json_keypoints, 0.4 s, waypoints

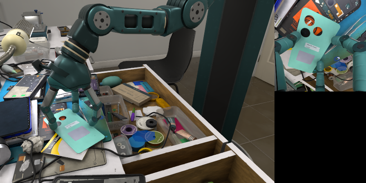R 569 -318 118, 3 -5 -100, -92 40 -4, 76, tips 0 -54 155, 30 18 152, -43 25 152. Camera 886 5 425, -79 -37 -48, -43 90 1
{"arm": {"points": [566.1, -312.7, 237.4, 613.1, -337.5, 119.7, 525.5, -299.5, 115.5], "thumb": [0.0, -53.6, 154.8], "index": [30.3, 17.5, 152.4], "middle": [-43.0, 24.8, 152.5]}}

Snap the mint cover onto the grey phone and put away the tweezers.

{"arm": {"points": [566.5, -312.8, 254.5, 606.8, -334.9, 136.5, 532.6, -302.8, 132.9], "thumb": [0.0, -41.6, 154.1], "index": [27.4, 16.0, 152.0], "middle": [-41.4, 23.8, 152.4]}}
